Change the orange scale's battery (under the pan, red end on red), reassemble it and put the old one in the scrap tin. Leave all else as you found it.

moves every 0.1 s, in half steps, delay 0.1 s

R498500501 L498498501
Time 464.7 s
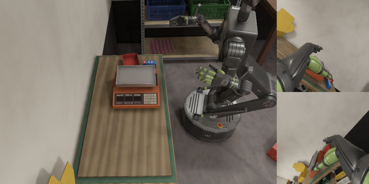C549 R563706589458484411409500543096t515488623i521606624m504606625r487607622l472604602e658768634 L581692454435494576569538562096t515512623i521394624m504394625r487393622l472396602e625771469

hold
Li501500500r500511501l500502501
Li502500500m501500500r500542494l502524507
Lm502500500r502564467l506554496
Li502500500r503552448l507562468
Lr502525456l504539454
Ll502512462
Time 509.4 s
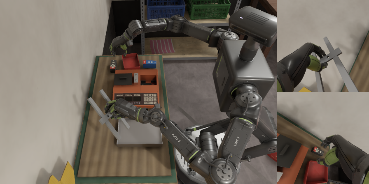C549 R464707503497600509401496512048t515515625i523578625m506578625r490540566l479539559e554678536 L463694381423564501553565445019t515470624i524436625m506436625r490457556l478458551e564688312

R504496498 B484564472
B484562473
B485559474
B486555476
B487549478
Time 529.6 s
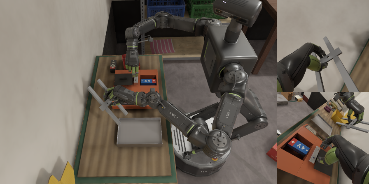C549 R484717475495600497504497400036t515521625i523572625m506572625r490540564l478540557e530683558 L459695402424565493559564451019t515470624i524436625m506437625r490457556l478458551e568688343

R435500502503498501500r500500501
R451500502
R474498503
R492498502501500502500
hold
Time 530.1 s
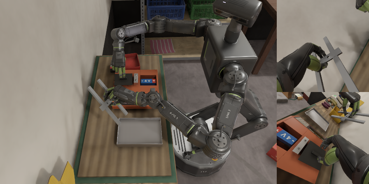C549 R468718475496600498505499400035t515522624i523572625m506572625r490540566l479539559e525682545 L459694401424564493559565451019t515470624i524436625m506437625r490457556l478458551e568688343

hold
hold
R506520506499502503500
R507540508497504504500t500508499i500496499m500496499r500501499l500500499
R507546508498504501500t500501500i500499500m500499500r500501500l501500500e505522513
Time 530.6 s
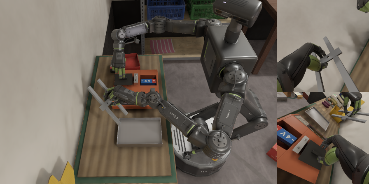C549 R468721475494600499504499400035t515522624i523572625m506572625r490540566l479539559e525682545 L459694401424564493559565451019t515470624i524436625m506437625r490457556l478458551e568688343

R503538505t500509499i500495499m500496499r500500499l500500499e502514504
R502522504t500499501i500499501m500499501r500500501l500500501
R503506501t500505500i500498500m500497500r500500499l500500499
Rt500496501i500502501m500501501r500500501l500500501
Rt500498500i500501500m500500501
hold
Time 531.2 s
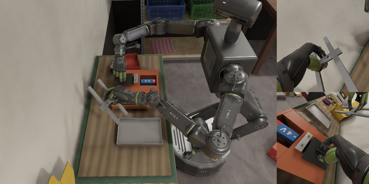C549 R468728476494600498503498400025t515528624i523568625m506568625r490540565l479539559e526686547 L459694401424564493559565451019t515470624i524436625m506437625r490457556l478458551e568688343

Rt500499500
Ri500499500
Rm500500499
Rt500504500i500495500m500494499
hold
R504498500i500495500m500495500
Rt500503500i500495500m500496500
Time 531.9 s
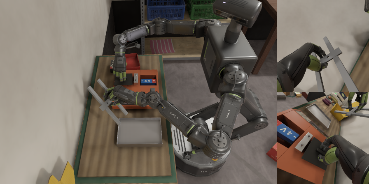C549 R468728475494600498503498400020t515528624i523564625m506563625r490540566l478539560e526686547 L459694402424564493559565451019t515470624i524436625m506437625r490457556l478458551e568688343

Rt500503500i500495500m500496500
Ri500495500m500495500
Rt500503500i500495500m500495500
Rt500503500i500495500m500495500
Rt500503500i500495500m500495500
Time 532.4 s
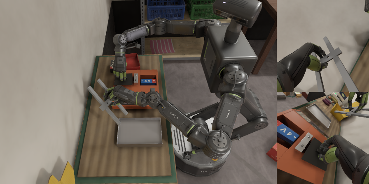C549 R468728475494600498503498400011t515532624i524557626m506557625r490540566l478539560e526686547 L459694402424564493559565451019t515470624i524436625m506437625r490457556l478458551e568688343

Rt500501499i500499499m500499499
Rt500508498i499497498m500498498r500500499l501500499
Rt501514496i499495498m499496497r500500497l501500497
Rt501515496i499494498m499494498
Ri499493498m499493497r500500497l501500497
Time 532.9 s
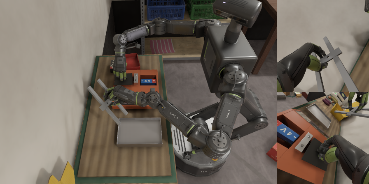C549 R468728475494600498503498400008t515533624i524556625m506556625r490540564l479539558e526686547 L459694402424564493559565451019t515470624i524436625m506437625r490457556l478458551e568688343

Ri498492497r500500497l501500497
R502494504
R504476503r500500497l500500498
R510456501r500500497l500500498
R538452499497502504500
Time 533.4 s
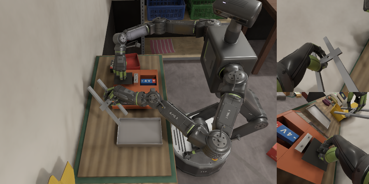C549 R469725475494600498503498400007t515533624i523556625m506556625r490540560l479539554e526685548 L459694402424564493559565451019t515470624i524436625m506437625r490457556l478458551e568688343

R575462500496502505500r500501498l500501498
R606480501494504506500e533498577
R621496500492504507500e542502580
R617504497492502507500r499501499l500501499e538504566
R603508496494502506500
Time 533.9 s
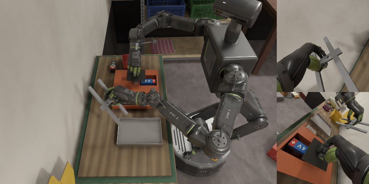C549 R492719475488599494500494400007t515533624i523556625m506556625r490541558l479540552e533683563 L460694402424564493559565451019t515470624i524436625m506437625r490457556l478458551e568688343

R577516499495502503500
R550518500r500501499l500501499
R525514500
R509504500
hold
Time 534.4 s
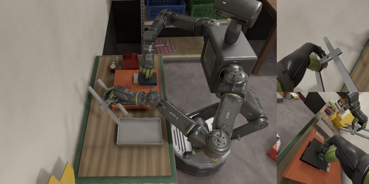C549 R506723474486599491499490400007t515533624i523556625m506556625r490542556l478542551e539686572 L459694402424564493559565451019t515470624i524436625m506437625r490457556l478458551e568688343

hold
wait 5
R502504504498498501500
R502510504496496500500
R502514504
R501512502
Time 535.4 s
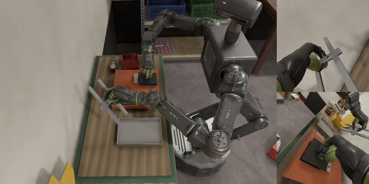C549 R506724474486598489501489401007t515533624i523556625m506556625r490542556l478542551e539687572 L459694402424564493559565451019t515470624i524436625m506437625r490457556l478458551e568688343

R504510503
R507506501
R512502500
R513500502501500497500
R506502503501500490500
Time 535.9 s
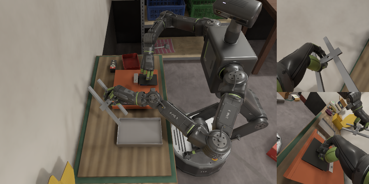C549 R507726474486598489501489401007t515533624i523556625m506556625r490542556l478542551e540688573 L459694402424564493559565451019t515470624i524436625m506437625r490457556l478458551e568688343

R500504504499500487500
R497502506499500489500
R498500508
R499498510502500499500
R501498511503500501500
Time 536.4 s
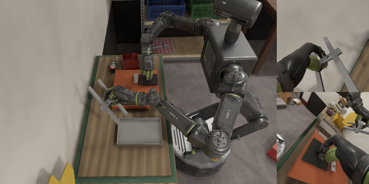C549 R507728475494599489500489401007t515533624i523555625m506556625r490542556l478542551e540689572 L459694402424564493559565451019t515470624i524436625m506437625r490457556l478458551e568688343

R503502505509500500500
R502506499514500501500
R501506497512500500500
R499504498
R502506499
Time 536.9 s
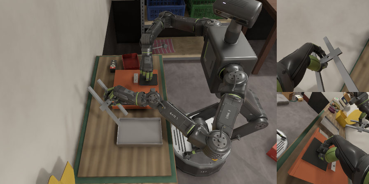C549 R507728475494600496501496400007t515534624i523556625m506556625r490542556l478542551e538688570 L459695401424564493559565451019t515470624i524436625m506437625r490457556l478458551e568688343

R502506499
R503510501
R503516501
R501520502
R501524502
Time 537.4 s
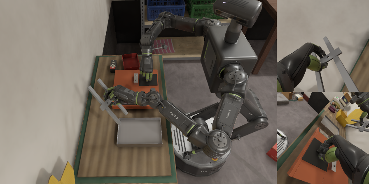C549 R506729474493600496500496400007t515533624i523555625m506555625r490542556l478542551e537688569 L460694402424564493559565451019t515470624i524436625m506437625r490457556l478458551e568688343

R501530502
R501532502
hold
hold
hold
R502524504t501507498i500497499m500497499e502504499
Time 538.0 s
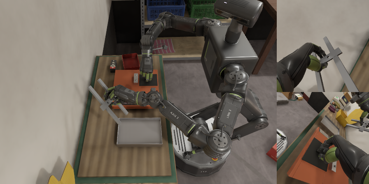C549 R506730474493600496500496400007t515533624i523555625m506555624r490542556l478542551e537688569 L460694402424564493559565451019t515470624i524436625m506437625r490457556l478458551e568688343

R502516504t499500500i500499500m500499500e502496504
R501506502t500498500i500502500m500502500e501498502
R502498504t500496500i500504500m500505500 L501500506
R501490502t500491500i501512500m500511500r500499502l500499501 L510500522502496495500
R502480504t500491500i500512500m500511500r500497503l501497503 L517508543504494486500
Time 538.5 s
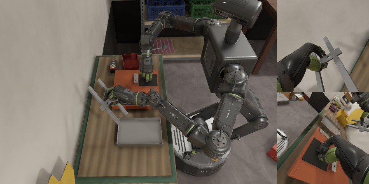C549 R506729474494600497500497400013t515530624i523558625m506559624r490542556l478542551e537687569 L459695402424565493559564452019t515470624i524436625m506437625r490457556l478458551e568688343

R501466506499500503500t500497500i500508500r500499506l501498505 L524512564506490481500
R492456514499500507500r500499504 L531518581507486476500
R470456533498502517500t500502501m501500501r500500503l500500502 L536522599509484470500
R447462552497506527500r500500502l500500503 L536526608511482466500e415502570
R430466568497508536500r500500502 L537530612510480465500e411500583
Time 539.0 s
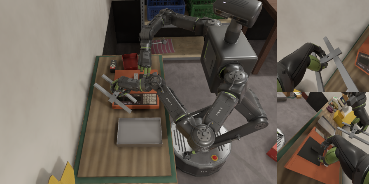C549 R501720479485599496500496400027t515525624i523568625m506568625r490540562l478539556e538684571 L467701422441580490577552464019t515470624i524436625m506437625r490457556l478458551e556690352

R422468577497508540500r500500502 L539530613510480465500e416502592
R417472582496508543500r500500502l500500502 L540530610510480465500e423506601
R417472582497508545500r500500502 L539528609510482465500e433506607
R416472580497506545500 L538530607510482465500e443504611
R417474578498506542500 L537530605511480466500e454508612
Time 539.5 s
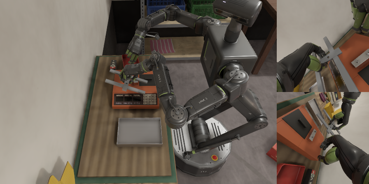C549 R478712500449586496494492401027t515526625i523568625m507568625r490540565l478539559e549683582 L478710452472596492595527484019t515470624i524436625m506437625r490457556l478458551e535691377

R423476572498508538500l501500500 L534530595510482469500e467510602
R433478562497508536500 L529528582510486472500e478500585
R448482547498506529500 L522530556507490480500e487492555
R463486532500504521500 L515526535505494488500e493494533
R479490516500502512500 L508514514e498500513
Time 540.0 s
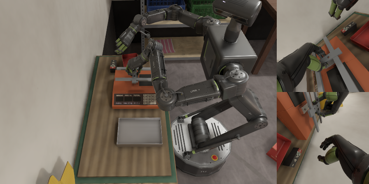C549 R459706517425567497492487401027t515526625i523568625m507568625r490540566l479539559e555685587 L486719474496600497600504498019t515470624i524436625m506437625r490457556l478458551e527691401

hold
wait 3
L502498499
hold
hold
hold
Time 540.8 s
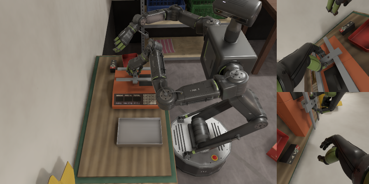C549 R457706519423564498492487401027t515526625i523568625m507568625r490540566l479539559e555686587 L487720476497600498600503499019t515470624i524436625m506437625r490457556l478458551e526691402

hold
hold
R503496494 L503498494
L502498492
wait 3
L505504502500498500500
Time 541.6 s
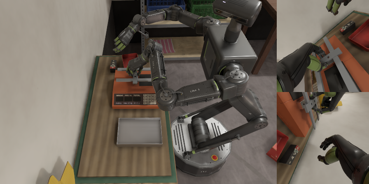C549 R457705518423564498492487401027t515526625i523568625m507568625r490540566l479539559e555686587 L487721475497600498600503499019t515470624i524436625m506437625r490457556l478458551e526692401

L506512503
L505516502
L502514499
L501510497
L503510496
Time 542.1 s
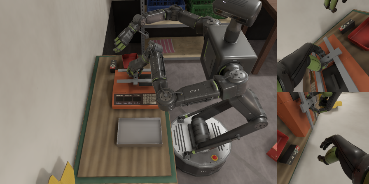C549 R457705518423564498492487401027t515526625i523568625m507568625r490540566l479539559e555686587 L487724476497600498600503500019t515470624i524436625m506437625r490457556l478458551e527694402

L503508496
L502508499
L502506499
L502504499
hold
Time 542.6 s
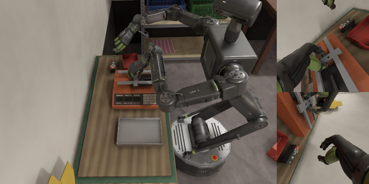C549 R457705518423564498492487401027t515526625i523568625m507568625r490540566l479539559e555686587 L487727476497600498600503500019t515470624i524436625m506437625r490457556l478458551e527695402

L503500496
hold
L504498498
hold
L502498499
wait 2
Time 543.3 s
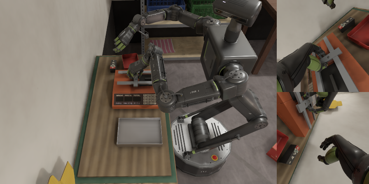C549 R457705518423564498492487401027t515526625i523568625m507568625r490540566l479539559e555686587 L487727475497600498600503500019t515470624i524436625m506437625r490457556l478458551e527696402

Lt501490497i499504499m499505498
L502494499t500501500i500501500m500501500
L502490499t500502500i500498500m500498500
R503498494 L503484496t500504500i500496500m500496500
R511502474501498497500 L503468496t500506500i500493500m500493500r500501502l500501501
R519506448501498493500 L503454494498502501500t500505500r500500504l501503503
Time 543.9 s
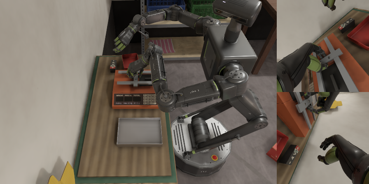C549 R457706518423564498492487401027t515526625i523568625m507567625r490540566l479539559e555686587 L487725475498600498600502500025t515474625i524433625m506434625r490457556l478458551e527695402

R527508424500498488500 L504450470497514504500t500503500i500497500r500501504l500501504
R532510409501496486500 L506458437498526505500r500502506l500501503e512478427
R538512395500496484500 L509480404498538505500r500502505l501500506
R540514387499496482500e451494452 L512506384497548506500r500501504
R540514387501496481500 L514522376496554509500
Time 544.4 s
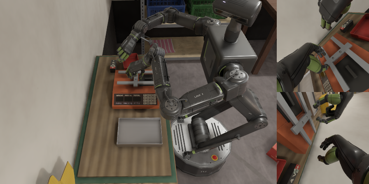C549 R465709495432573495493488401027t515526625i523568625m507567625r490540566l479539559e546686580 L488717461493600497597506478034t515478625i524429625m506429625r490460564l479461557e530690387

R540514389501496481500 L515524378496554509500r500500502
R540516389499496482500 L513524379496552509500
R540514389499496482500 L511524380496552509500
R540514389499494482500 L511524380496554509500
R540514389499494482500e459500413 L510524378496554509500
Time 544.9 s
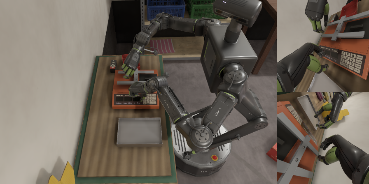C549 R476714464446584493495489401027t515526625i523568625m507567625r490540566l479539559e533686563 L491724428484599498574511434034t515478625i524429625m506429625r490460566l479460559e555693353

R539516392499496482500e464500410 L509522379496552509500
R536516396500496484500e470502407 L509522383496552509500
R538516395499496482500e476502406 L512524384496554509500
R540514394499496482500 L510522385496554509500
R538518395499496482500 L509520392496550509500
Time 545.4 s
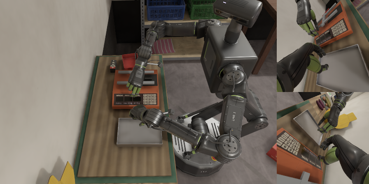C549 R486720435462592492498490401027t515526625i523568625m507567625r490540566l479539559e524686539 L493731395477597505534512407034t515478625i524429625m506429625r490460566l479460559e577690340

R537526397500496484500 L509520404495544507500
R530540417499496487500 L509514424497536506500
R523552442498496492500 L506510444496528505500
R512554473498498496500 L504504470496516502500
R506548494 L502500492498506501500
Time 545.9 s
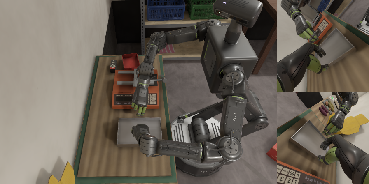C549 R494731412474596491500490400027t515526625i523568625m507568625r490540566l479539559e523691516 L495735373474596510501511401034t515478625i524429625m506429625r490460566l479460559e578692340

R502530504
hold
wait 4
L502496504
hold
R501498506 L500496504
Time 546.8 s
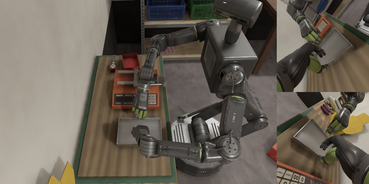C549 R495736412473596490500490400027t515526625i523568625m507567625r490540566l479539559e524695515 L495735373474596510500511401034t515478625i524429625m506429625r490460566l479460559e578692340

L501496506
R501498506
hold
hold
hold
R502510499499500498500t501504499m500498499 L500514500t500494500i499504500m500505500e494498501
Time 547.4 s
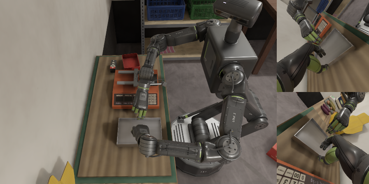C549 R494736413473596490500490400027t515526625i523568625m507567625r490540566l479539559e524695515 L495735374474596510500511401034t515478625i524429625m506429625r490460566l479460559e578692340

R502524499t501509498i500497500m499496499r500500499l500500499 L497532499
R500534500t500503499i500499500m500499499r500501500l500499500e503512494 L497540499i500504500
R501532502t500506498i500497499m500497499r500500499l500500499 L500540500t500496499i500501500m500502499
R501526502t500496501i500499500m500501501r500500501l500500501 L503532501t501490497i500504499m500505498r500500498l500500498
R504520503 L504524503t500501500i500501500m500501500r500501500l500501500
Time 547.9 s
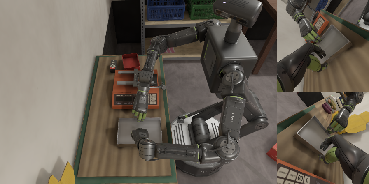C549 R494743412474596490500490401019t515531623i523566625m506565624r490540565l479539559e525698515 L494743373474596510500511401023t515472624i524433625m506434625r490460566l479460559e577694340

L502512504t499503501m500499501r500500501
Li500499501r500500501
Ri501501501
R501502502 Li500498501
L501502502i500497501
Ri501502501
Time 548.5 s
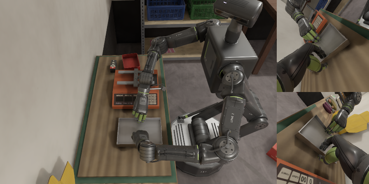C549 R494745412474596490500489401022t515528624i524564625m506566625r490540566l479539560e525699515 L494746373474596511500511401022t515472625i523436625m506434625r490460566l479461559e577695341

Li501497501
hold
Rt500505500i500495500m500495500 Lt500494500i501503501m500505500
R502500504 L501498502
R502498504i500494500m500494500 L501496502t500494500i500505500m500505500
R500498504t500504500i500493499m500494500 Lt500494500i500507500m500505500
Rt500504500i500493500m500494500 Lt500495500i499508499m500505500
Rt500504500i500493500m500494500 Lt500495500i500507500m500505500
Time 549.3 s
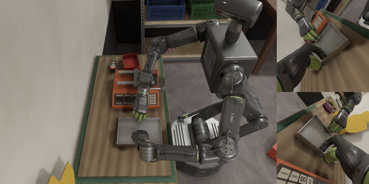C549 R494744412474596490500489401011t515533624i524559626m506559626r490540566l479539560e525699515 L494746373474596511500511401011t515466625i524439626m506440625r490460566l479461559e576695341

R501498502t499504500i500494500m500494500 Lt500495500i500508499m500505500
Rt499504500i500495499 Lt500494500m500505500
Rt500504500m500500499 Lt500497499i499503499m500501499
Rt500501500i499497499m500497499 Lt501489496i498505498m500504498r500500499l500499499
Rt501509497i498493498m500493497r500500499l500500499 Lt502481492i497509496m499507495r500500497l501500498
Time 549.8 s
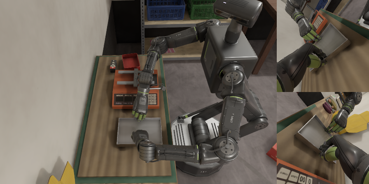C549 R494744412474596490500490401000t515538625i525553626m506554626r490540566l479539560e525699515 L494746373474596511500511401000t515461626i525447626m506446626r490460566l479461559e577695341

Rt502517493i497489496m499489495r500500497l501500497 Lt503476489i497512494m499510494l501500497
Rt503522490i496486494m499487493 Lt503477490r500500497l501500497
Rr500500497 Li497513495m500510495r500500497
Rm498487493r500500497l501500497 Lr500500497l501500498
R502496504t502522491 L502494504r500500497l500500498
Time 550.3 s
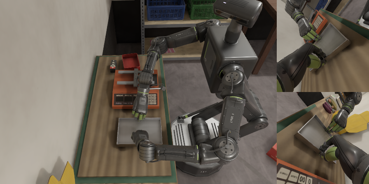C549 R494744412474596490500490401000t515540624i524552626m509552626r490540563l479539557e525699515 L494746373474596511500511401000t515459624i524447625m506446625r490460562l479461556e577695341

R502480504r500500497 L504480503
R502458504i496487495r500500497l500500498 L503458501498500501500r500499497l500500498
R502432504 L503432501
R502416504 L502416504
R502402512t503522491r500501498l500501498 L502404512r500499498l500499499
